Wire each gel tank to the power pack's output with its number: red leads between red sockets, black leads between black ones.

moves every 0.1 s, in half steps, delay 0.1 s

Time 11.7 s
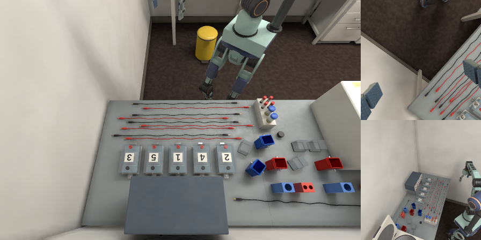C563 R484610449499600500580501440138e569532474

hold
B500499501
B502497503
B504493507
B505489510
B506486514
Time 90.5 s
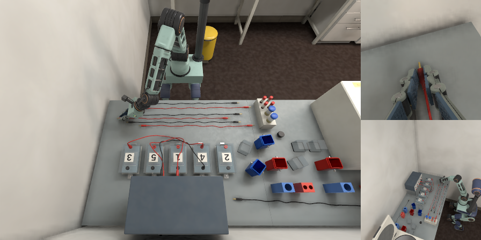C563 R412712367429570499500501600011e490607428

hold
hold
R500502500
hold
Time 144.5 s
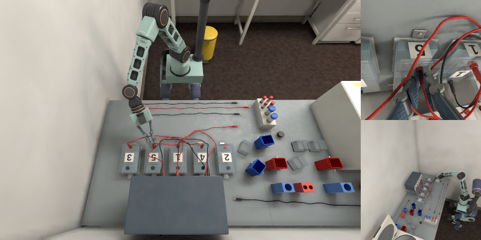C563 R462697322530568433591501542010e472606437

R500506498
R500498498
R500494500
R500494500
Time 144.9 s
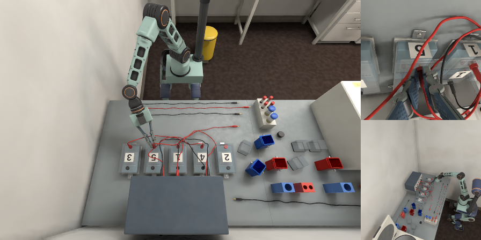C563 R462697322529571436591500542010e473606437

hold
hold
R500494500
R500492500
R500490500
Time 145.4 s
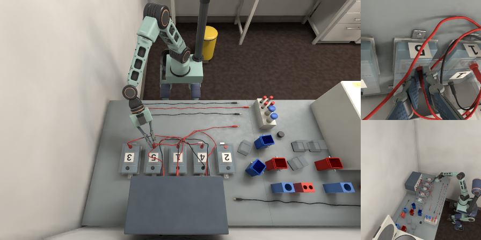C563 R462697322529571436591500542010e474606437

R500488500
hold
hold
hold
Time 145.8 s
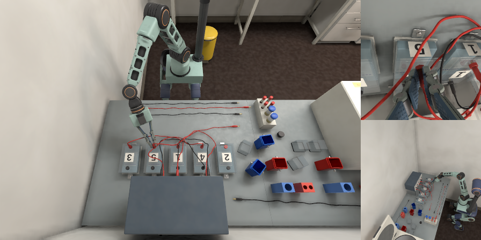C563 R462696322529571436591500542010e474606437

R500496500
R500502500
R500516500
R500530500
R500534500
hold
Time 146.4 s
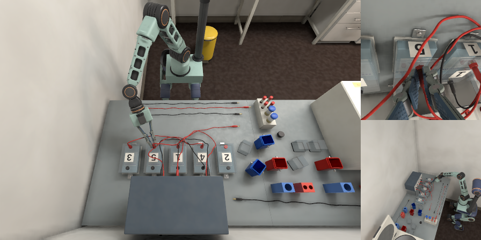C563 R462697322529569434591501542010e472606437

hold
R500514500
R500500500
R500494500
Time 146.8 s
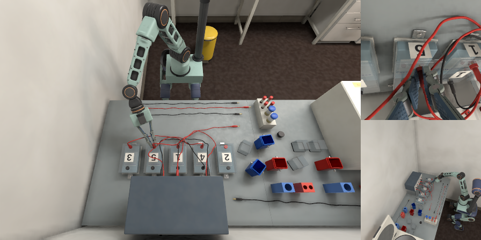C563 R462697322530570435591501542010e473606437

R500490500
hold
hold
R500490500498500500514
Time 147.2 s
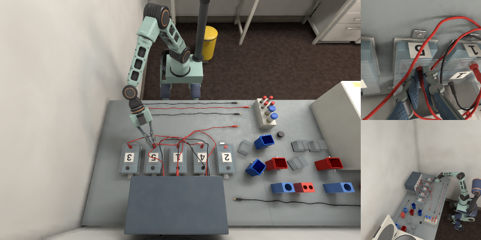C563 R462697321529571436591500542010e474606437

hold
hold
hold
hold
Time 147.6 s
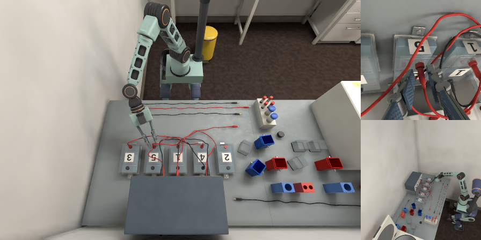C563 R462696321529571435591501542024e474605437

hold
hold
hold
R500504502
R500506502
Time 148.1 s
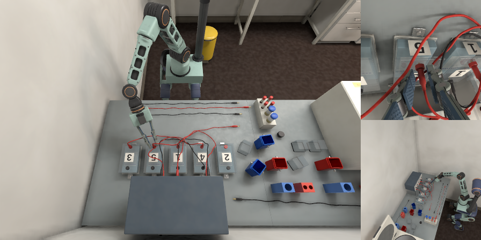C563 R462696322529571435591501542024e474605437

R500506500
hold
hold
hold
R493478517
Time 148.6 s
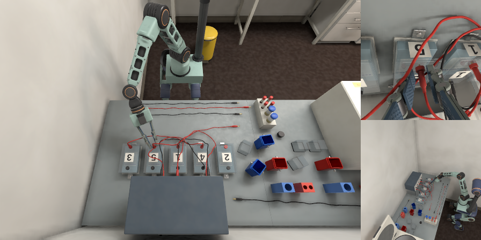C563 R462697322529571435591501542024e474606437

R484454535
R480432552
R489426557500496500500
R530438558502486502500
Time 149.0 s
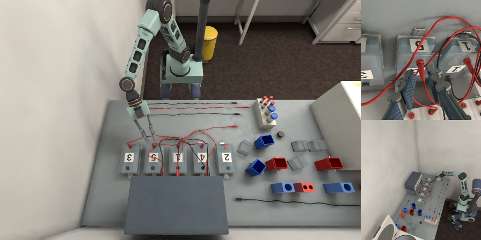C563 R459686330529571435591501542024e479601447

R579466547502474502500
R613492533503468504500
R626508523503466506500
R631516518505464505500
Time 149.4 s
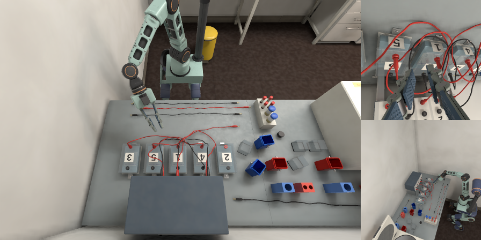C563 R477680339538572442582503558024e487598453

R627518517505464503500
R625518517505464503500
R629518519503464504500
R629518519503464504500
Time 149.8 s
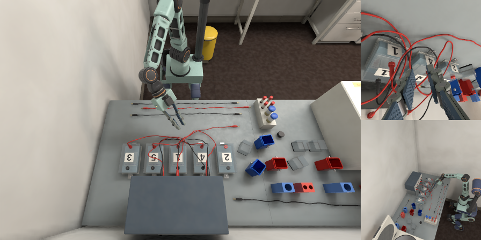C563 R505684343549575457563503577024e490598452

R625516519503464504503
R625516517503464504500
R627516519503466504500
R625516517503466504500
